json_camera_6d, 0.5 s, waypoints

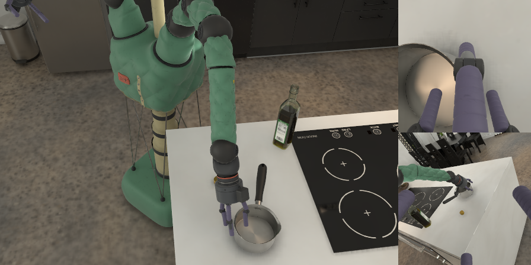R -500 -375 1145, 67 64 -38, -73 44 -53, 102. L 107 284 1136, 14 96 25, -97 19 -17, 60. Camera 1100, -1 -68 -73
{"right": {"position": [-0.500, -0.375, 1.145], "rotation": [0.169, -0.631, -0.757, -0.727, 0.439, -0.528], "gripper": 0.102}, "left": {"position": [0.107, 0.284, 1.136], "rotation": [0.213, 0.221, -0.952, -0.966, 0.191, -0.172], "gripper": 0.060}}

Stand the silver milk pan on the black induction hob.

{"right": {"position": [-0.500, -0.377, 1.146], "rotation": [0.169, -0.633, -0.756, -0.727, 0.438, -0.529], "gripper": 0.102}, "left": {"position": [0.114, 0.316, 1.151], "rotation": [0.214, 0.219, -0.952, -0.966, 0.192, -0.173], "gripper": 0.061}}
